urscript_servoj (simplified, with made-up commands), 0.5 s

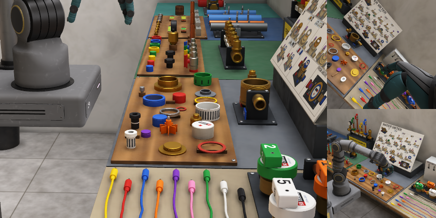R joints 49 -2 -27 101 37 73 -84, 250 -316 1106, 0 0 -100, 100 0 0, 81, tips 13 -10 103, 20 89 104, 6 90 105. Torso joints 531. Base. Camera 389 -1261 1264, -3 95 -32, 100 3 0
servoj([0.8479, -0.0267, -0.4631, 1.7684, 0.6418, 1.2747, -1.4666])
rq_move(0)
set_thumb([0.013, -0.010, 0.103])
set_index([0.020, 0.089, 0.104])
set_middle([0.006, 0.090, 0.105])
set_torso([0.531])
set_base([0.000, 0.000, 0.0000])

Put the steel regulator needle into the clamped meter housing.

servoj([0.8044, -0.1120, -0.4298, 1.9399, 0.6255, 1.2902, -1.6469])
rq_move(76)
set_thumb([0.013, 0.005, 0.104])
set_index([0.020, 0.071, 0.105])
set_middle([0.005, 0.073, 0.105])
set_base([0.000, 0.000, -0.0002])
